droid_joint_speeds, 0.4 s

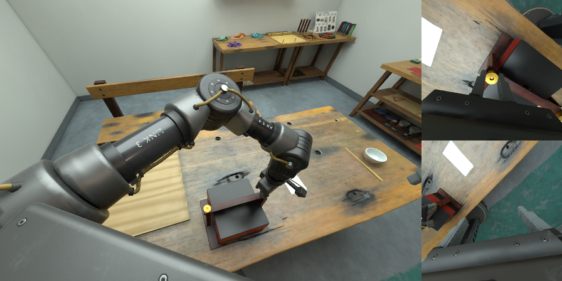R joints -25 132 19 113 -62 30 137, 433 -462 1209, 0 0 -100, 0 -100 0, 110. L joints 93 -21 -118 78 -62 9 -119, 432 -117 954, 0 0 -100, -77 64 0, 25. Torso joints 852. Base. Head 16 48. Camera 126 21 1546, 64 18 -74, 27 -96 0

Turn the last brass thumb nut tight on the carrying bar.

[0.00, 0.00, 0.00, 0.00, 0.00, 0.00, 0.00, 0.00, 0.10, -0.06, -0.16, 0.02, 0.17, 0.12, -1.32, 0.66, 0.000, 0.000, 0.000, 0.000, 0.00, 0.00]
